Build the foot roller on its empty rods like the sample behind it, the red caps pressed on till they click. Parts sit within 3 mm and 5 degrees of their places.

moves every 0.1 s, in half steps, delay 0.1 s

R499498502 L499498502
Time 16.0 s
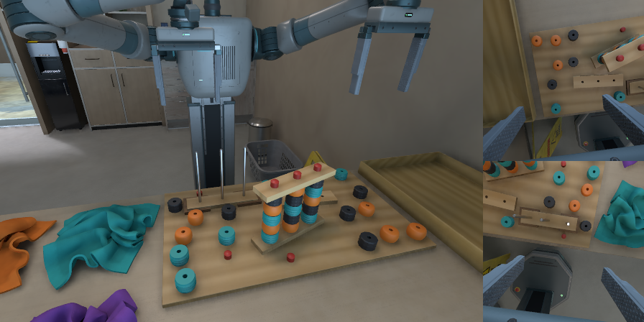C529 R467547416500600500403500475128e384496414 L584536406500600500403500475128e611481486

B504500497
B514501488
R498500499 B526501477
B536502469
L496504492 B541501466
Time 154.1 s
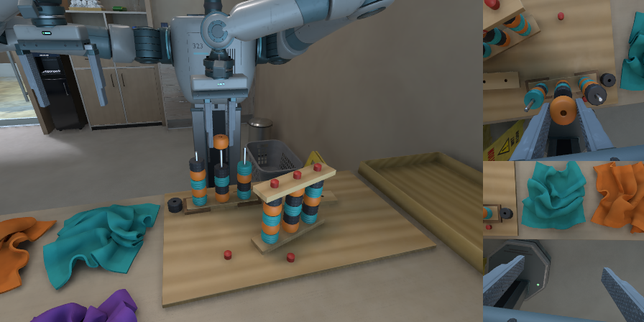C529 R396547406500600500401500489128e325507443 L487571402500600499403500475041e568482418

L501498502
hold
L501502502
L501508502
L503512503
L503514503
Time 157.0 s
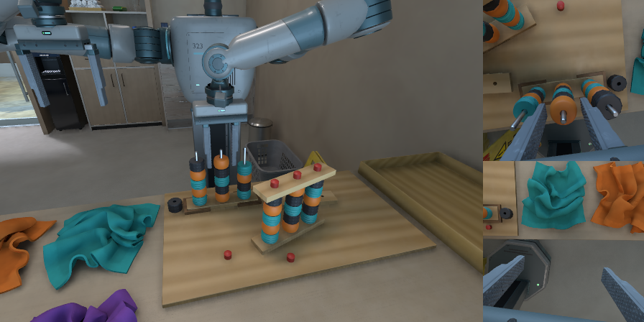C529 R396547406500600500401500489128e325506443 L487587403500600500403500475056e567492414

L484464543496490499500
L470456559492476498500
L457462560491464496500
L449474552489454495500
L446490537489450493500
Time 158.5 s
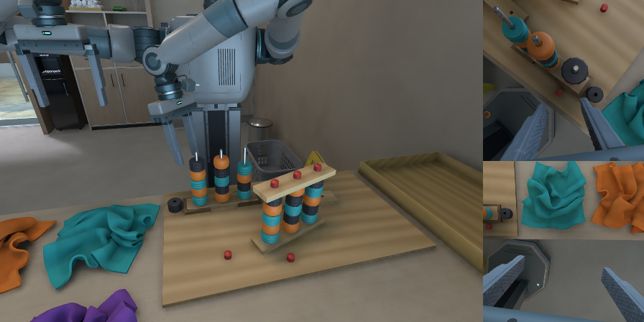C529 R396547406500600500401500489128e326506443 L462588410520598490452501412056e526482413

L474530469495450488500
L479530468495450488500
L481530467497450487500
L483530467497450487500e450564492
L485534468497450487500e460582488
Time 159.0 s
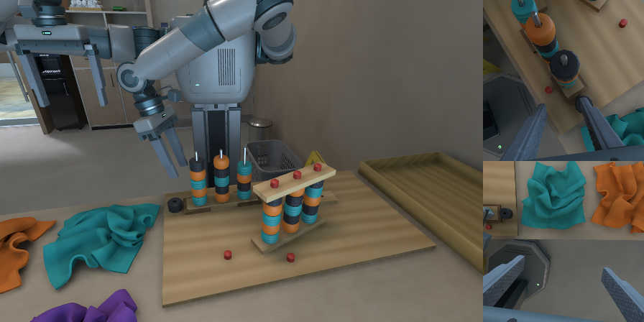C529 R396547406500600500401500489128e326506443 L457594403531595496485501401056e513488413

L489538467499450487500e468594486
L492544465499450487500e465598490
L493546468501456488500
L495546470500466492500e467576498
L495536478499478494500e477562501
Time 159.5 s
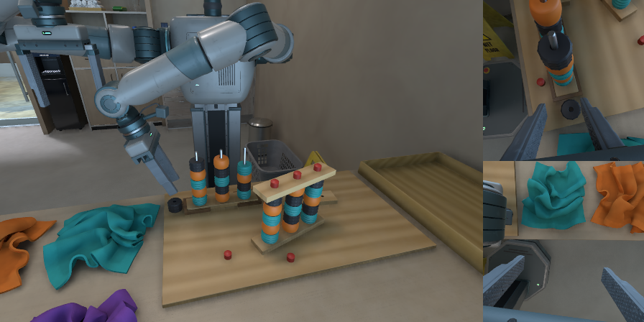C529 R396547406500600500401500489128e326506443 L455602397538592508518501402056e506505411

L499522487
hold
hold
hold
hold
L503516503
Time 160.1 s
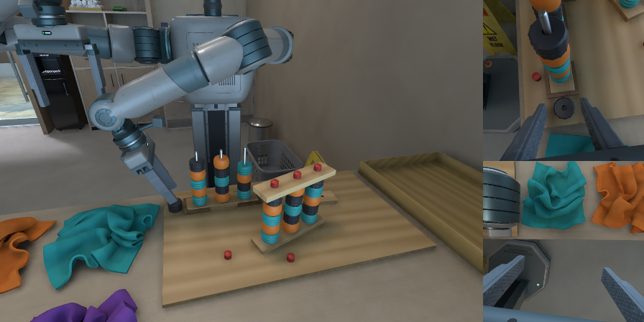C529 R396547406500600500401500489128e326506443 L454606394540591510525500403056e503512411

L505534503
L505552503e500552498
L503556503e502566499
L503546503e502562499
L503532503e500542500
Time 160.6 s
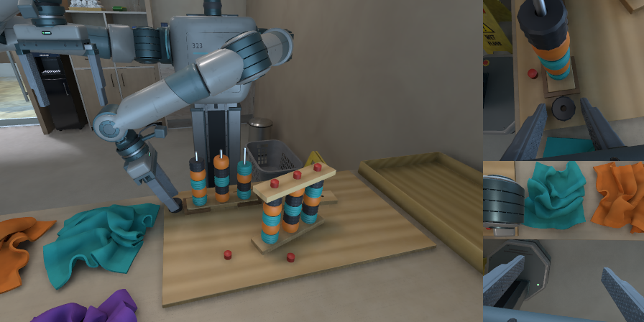C529 R396547406500600500401500489128e326506443 L454614394540591510524500403056e503518410

hold
L501506502
hold
L501500502500500500460
L501498502500500500460
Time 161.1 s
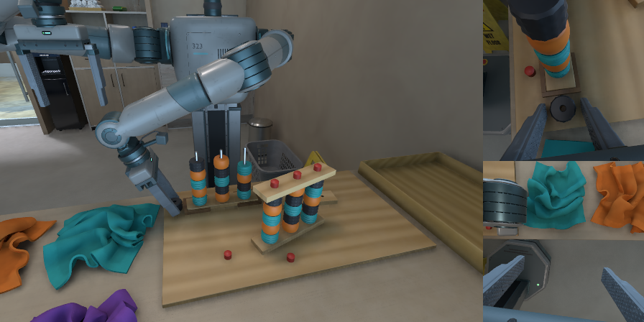C529 R396547406500600500401500489128e326506443 L454617394540591510524500403042e504523410

L501498502500500500460
L501498502500500500490
L501494502500500500490
L500476502500500502490
L498450501
L500414500
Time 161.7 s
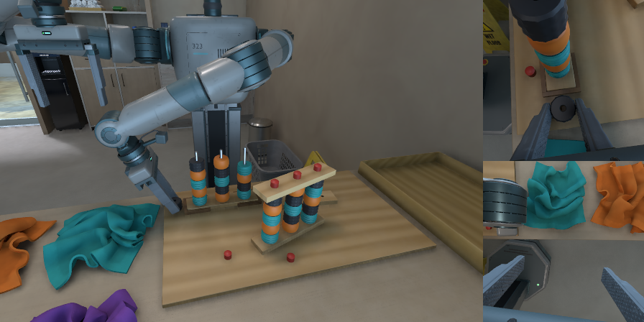C529 R396547406500600500401500489128e326506443 L454614394539591510524500403040e504521410

L502384500500500500500
L504362499
L507352496
L516348492
L529352490500502498500
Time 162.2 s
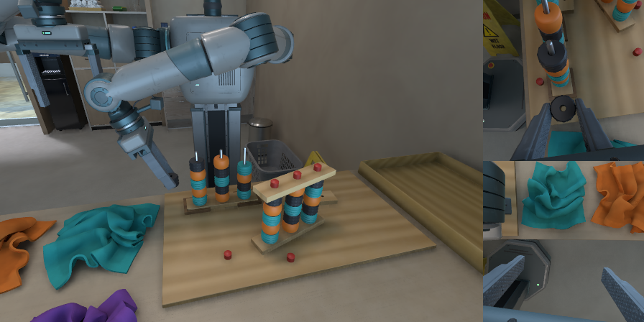C529 R396547406500600500401500489128e326506443 L454592393539592510524500403040e507509410

L545368490500512498500
L559388495500524500500
L564414501500538500500
L564436507500546500500
L559456510500550498500
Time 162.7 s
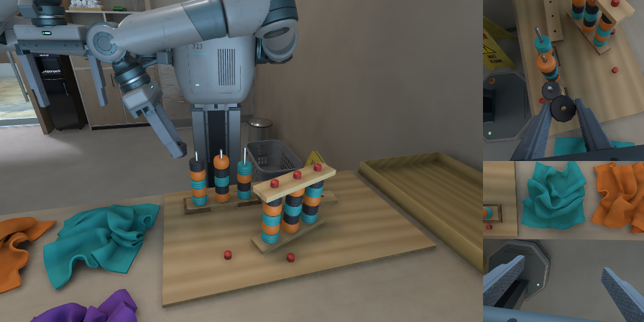C529 R397547406500600500401500489128e326506443 L465569392540592503508500400040e519491411

L557470511500552498500
L555478513500552498500
L552484514500552500500e561474504
L550488516500552500500
L547490517500552500500
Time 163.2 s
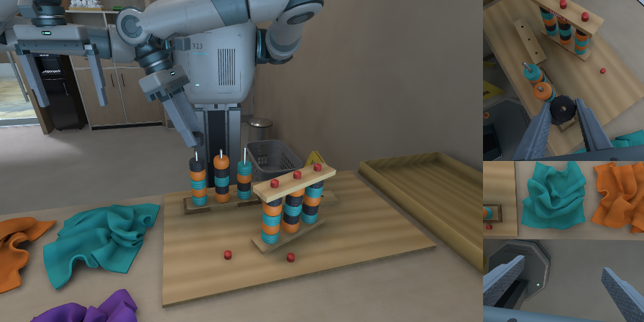C529 R396547406500600500401500489128e326506443 L475564394539591488472500404040e531484412

L547494517500552500500
L545496517500552500500
L543500516502552500500
L543502516502552500500
L541504516502552500500
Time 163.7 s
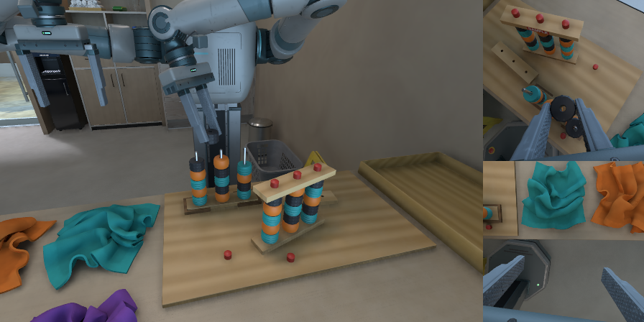C529 R396547406500600500401500489128e325506443 L483564396533591477443500418040e542482413

L543506518500552500500
L543506518500552500500
L542508520500552500500
L544510523500550500500
L547512526500550500500e582508519
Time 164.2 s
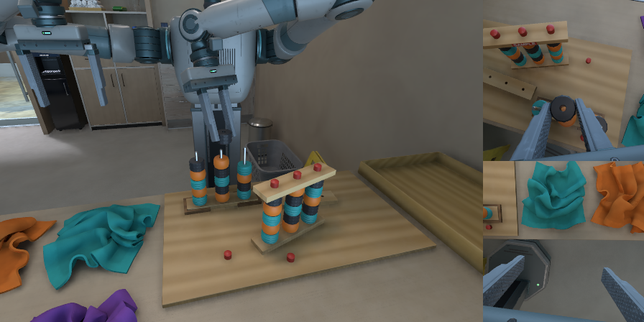C529 R396547406500600500401500489128e325506443 L491566400522592466416500445040e559483415

L551514528500550500500
L552516531500548500500
L550518530500540500500
L546518529502528500500
L532512522
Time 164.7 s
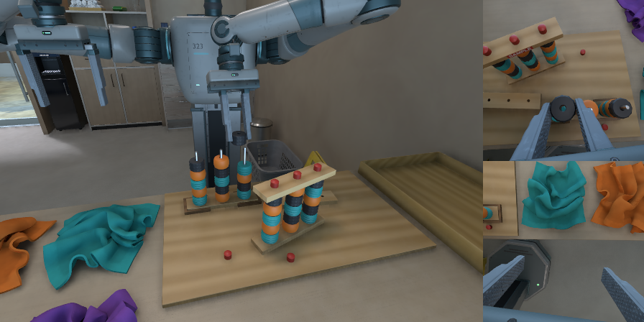C529 R397547406500600500401500489128e325507443 L500569404511591461404499471040e572485419

hold
hold
L503500503
L503500503498500500500
hold
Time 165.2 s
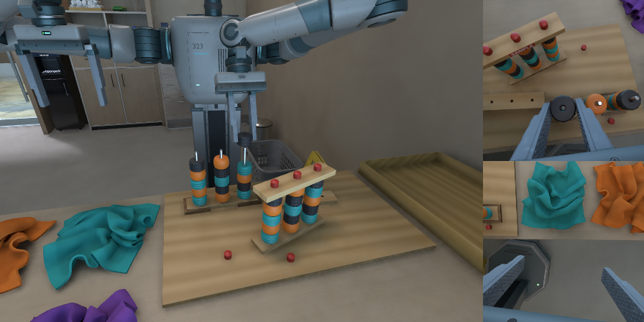C529 R396547406500600500401500489128e325507443 L503570406510592462403500475040e578487420

hold
hold
L501502502
L502508500
L504512501
L503514503
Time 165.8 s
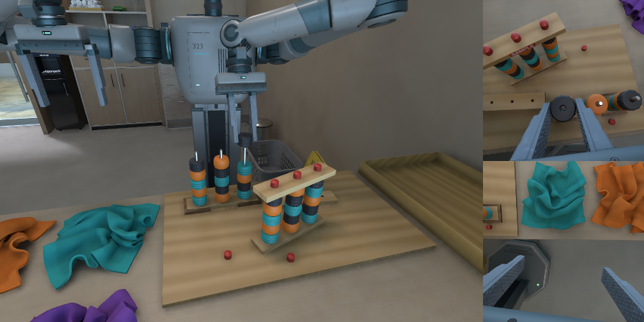C529 R396547406500600500401500489128e325507443 L503571406510592461403500475040e578488420

L503514503
L501514502
L501510502
hold
L501502502
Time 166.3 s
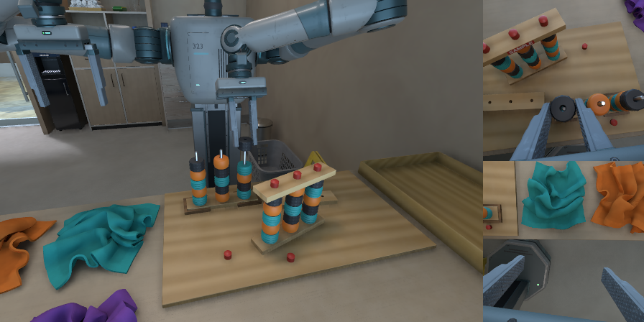C529 R396547406500600500401500489128e325507443 L503574406510591461403500475040e578490419

hold
hold
hold
L501526502
L501552502
L501566502500502500500e490548483
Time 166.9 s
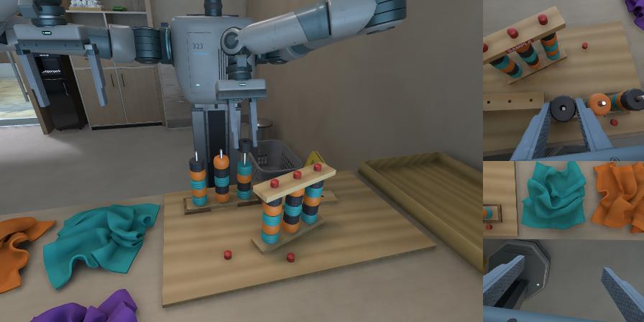C529 R396547406500600500401500489128e325507443 L503576406510592461403500475040e577491419

L501560502
L501538502
L501520504
hold
hold
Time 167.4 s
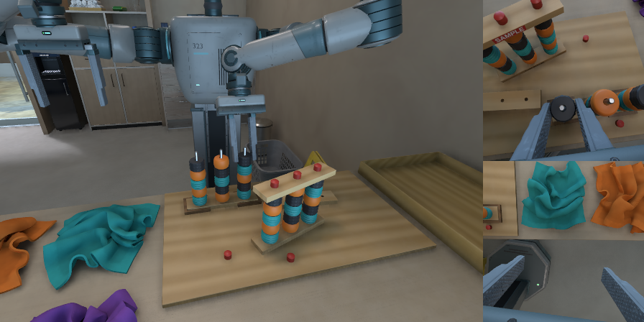C529 R396547406500600500401500489128e325507443 L503585406509592461403500476040e576498416

hold
L501498502500500500516
hold
hold
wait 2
L502488500
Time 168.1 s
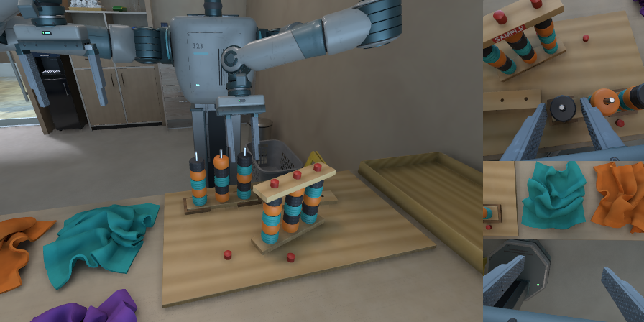C529 R396547406500600500401500489128e325507443 L503585406509592461403500476056e576498416

L502478500
L502464500
L504458499500498500500
L514460493502492500500
L526466486506484501500
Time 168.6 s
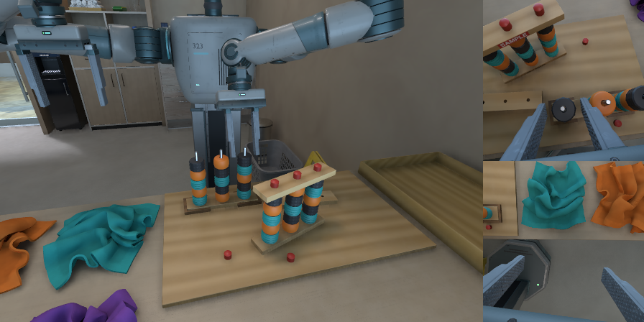C529 R396547406500600500401500489128e325507443 L503580406510592461403500476056e577495417

L541476481509474504500
L554484482513464505500
L563494486517458508500
L565502493517454508509
L566512497516454510500e559516530
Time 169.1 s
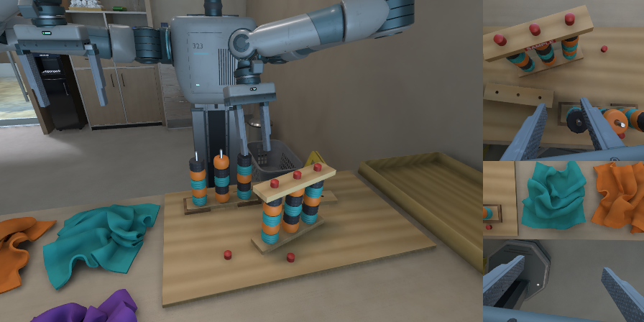C529 R397547406500600500401500489128e325507443 L513577402514595472411500454057e587494423

L565518503516454510500
L564522507516454512500
L561524510515452514500
L560526514513452513500
L560528516513452515500
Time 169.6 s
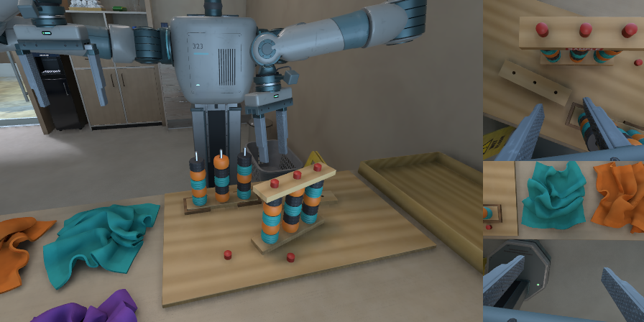C529 R396547406500600500401500489128e325507443 L524581403513598486428500430065e596497428

L557530518513454515500
L556530517511454515500
L554530517510454517500
L551530518508452516500
L551530518508452518500e562532560
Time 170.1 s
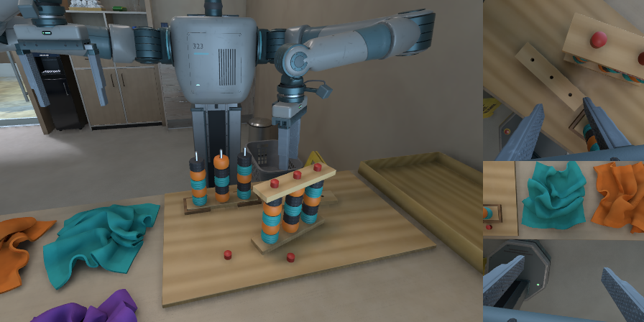C529 R397547406500600500401500489128e325507443 L536587406504600498456500410065e611506439

L552530516506452518500e558530561
L550532516506454520500
L548534513504454519500
L549538511504454519500
L550542508502454519500
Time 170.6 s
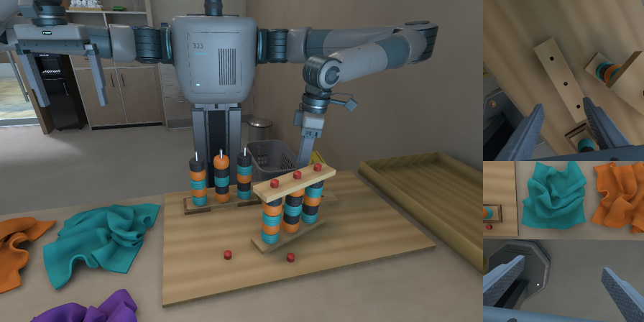C529 R397547406500600500401500489128e325507443 L545593408493600501484500401065e621511449

L549548501500454518500
L548556497500456518500
L541556493499464514500
L531552491500476510500
L518536492
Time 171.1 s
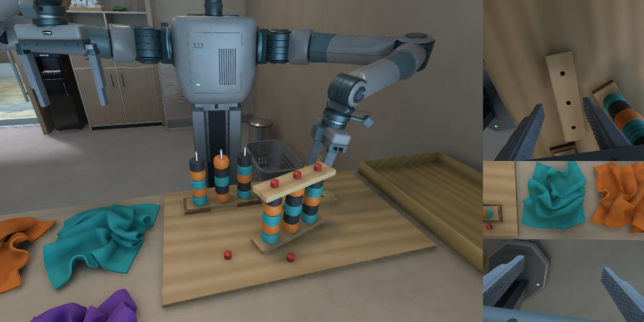C529 R397547406500600500401500489128e325507443 L554603408481598498513500401065e629519462

L510520494
hold
L502502500498498500500
L501500502
hold
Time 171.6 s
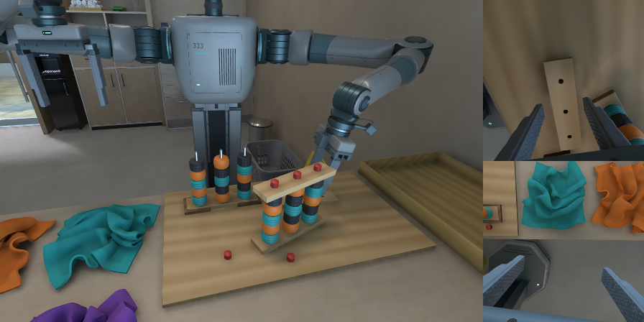C529 R397547406500600500401500489128e325507443 L555607407480598497517500401065e631521464

hold
L498516501500502500500e496500491
L498532501
L498550500
L498556500
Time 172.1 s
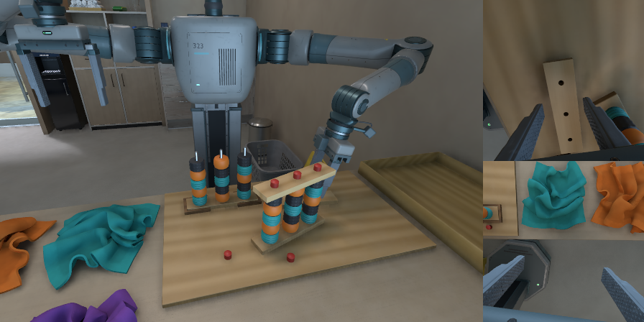C529 R397547406500600500401500489128e325507443 L555611407480598497516500401065e630522464

L500548502
L500532502
hold
hold
hold
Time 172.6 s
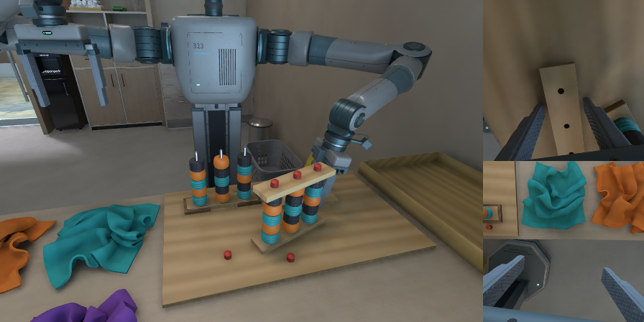C529 R397547406500600500401500489128e325507443 L555618407480598497516500401065e629525463

L500500502500500500460
L500498502500500500460
L500498502500500500460
L500498502500500500490
L500494502500500500490
L501476502500500500490
L501448502
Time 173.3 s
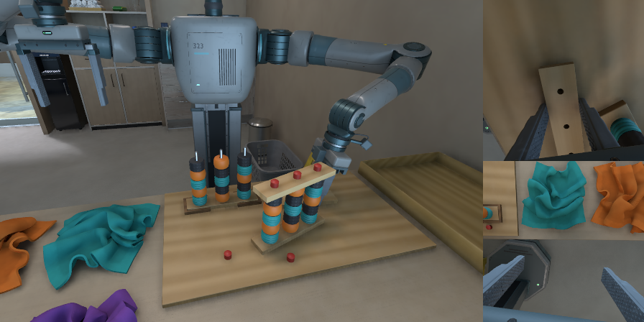C529 R397547406500600500401500489128e325507443 L555618407480598497516500401049e629525463

L499410504
L496378507e507446514
L488356509500498500500e504436509
L478348507e500432502
L463348500500496500500e489434485
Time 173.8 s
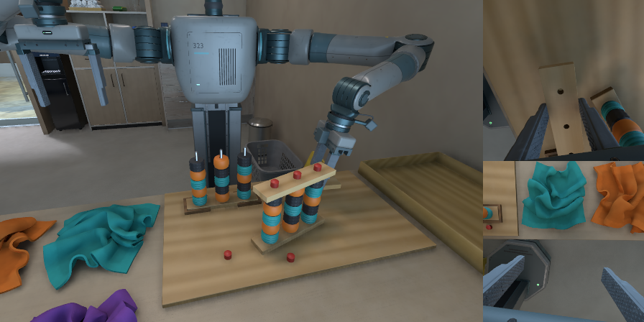C529 R397547406500600500401500489128e325506443 L554598407480598496517499401049e631515465

L449354490502496500500e477434466
L426370474502494500500e457436437
L403392465502494500500e442438416
L380420461500494500500e423446398
L363446463500494500500e411452391
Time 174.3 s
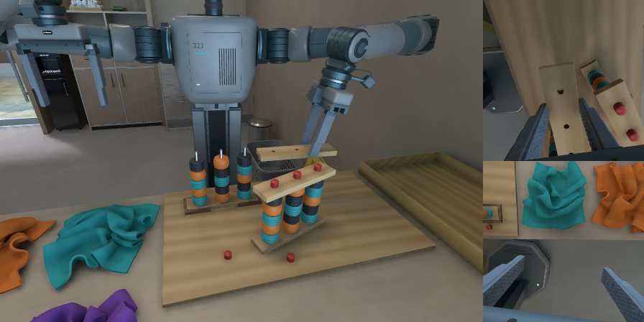C529 R397547406500600500401500489128e325507443 L542573403480598496520500402049e622503453

L351468471500494502500e399462388
L345484476e390470390
L344494480498496501500
L352502483498496501500
L373506490
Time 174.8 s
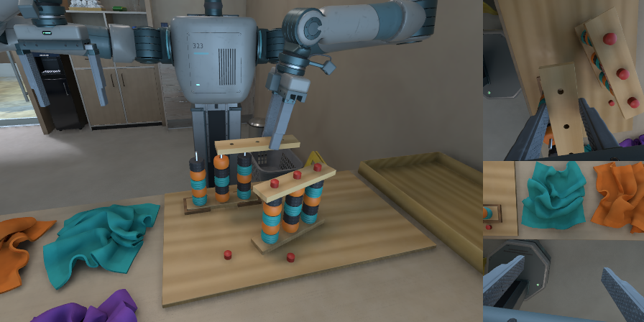C529 R397547406500600500401500489128e325506443 L516568398480598496523500403049e606497436

L401506493
L439504498
hold
hold
hold
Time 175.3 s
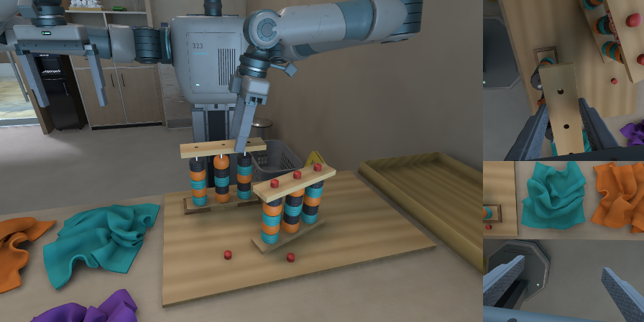C529 R396547406500600500401500489128e325506443 L497569396480598495524500403049e591496425

hold
hold
L499500514
L497502528
L494504542
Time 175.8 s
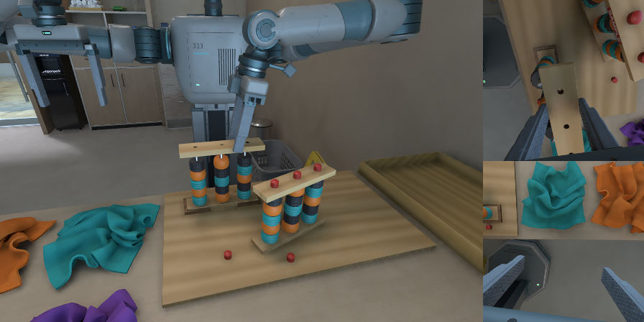C529 R396547406500600500401500489128e325507443 L496569396480598495524500403049e591496425

L495508548e500494502
L494510544
L496510534
L497510522
L500508510
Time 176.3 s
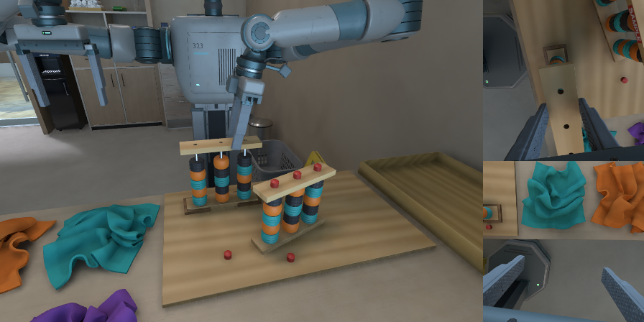C529 R396547406500600500401500489128e325507443 L495571404480598495524500403049e591495425

L501510504
L501510502
L501512502
L501514502
L503512505
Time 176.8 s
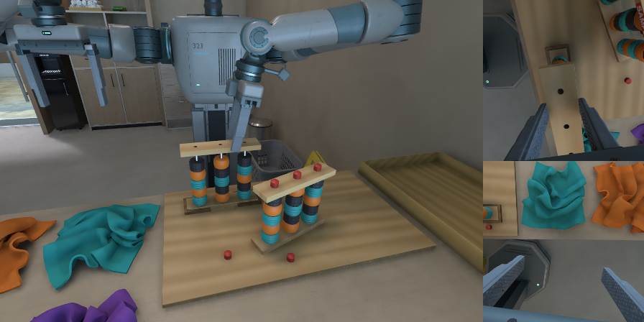C529 R396547406500600500401500489128e325506443 L495573404480598495524500403049e591497424

hold
hold
L501498502
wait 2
L502510500
L501520502
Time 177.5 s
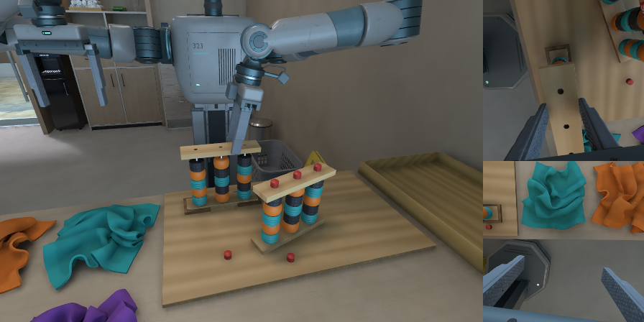C529 R396547406500600500401500489128e325506443 L495575405480598495524500403049e591498424

L501526502
L501520502
L501512502
hold
hold
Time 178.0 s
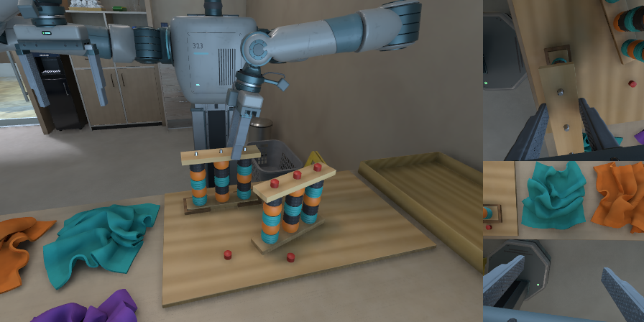C529 R396547406500600500401500489128e325506443 L495579404480598495524500403049e591500424

hold
L501498502500500500516
hold
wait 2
L502496500
L499480498500496500500
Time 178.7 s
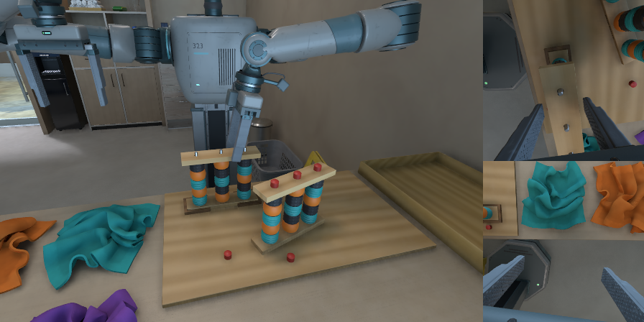C529 R396547406500600500401500489128e325506443 L495579404480598495524500403065e591500424

L496460489500490498500
L494444472501478494500
L496440456504466493500
L500442438505456489500e457448490
L504450429505452489500
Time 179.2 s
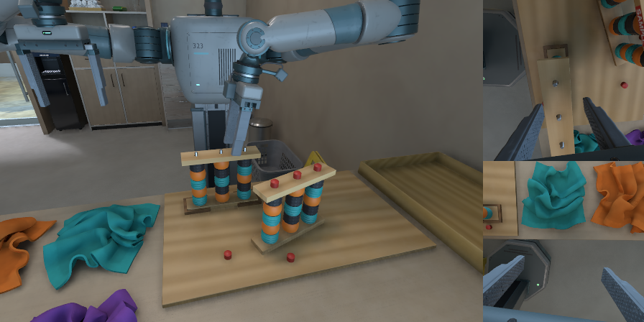C529 R396547406500600500401500489128e325507443 L494571400483598494536500407065e587494423

L506458421505450487500
L511464418507448487500
L514470415507448489500
L518476414509448490468
L520482416509448490500
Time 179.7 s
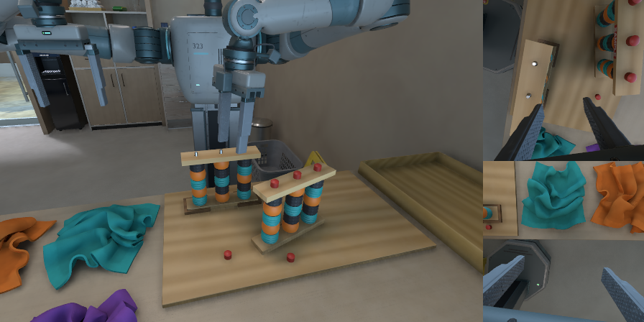C529 R396547406500600500401500489128e325507443 L495564385493600495563500422065e579488420

L523486419509448490500
L525490422508448492500
L529494422510448492500
L534500424510448494500
L538506425512448495500
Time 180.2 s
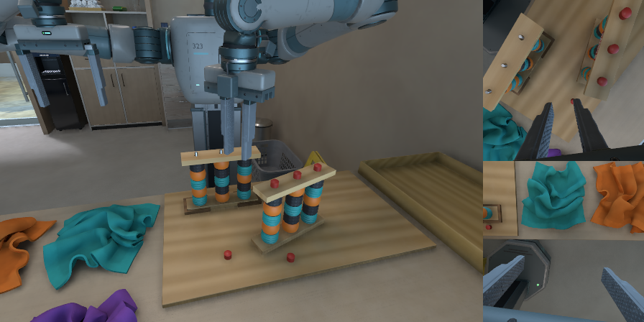C529 R396547406500600500401500489128e325506443 L500562367500600502588501452033e568488416

L544512428512448495500
L549518431512448495500
L552524436511448496500
L555534441511448496500
L557548450513448499500
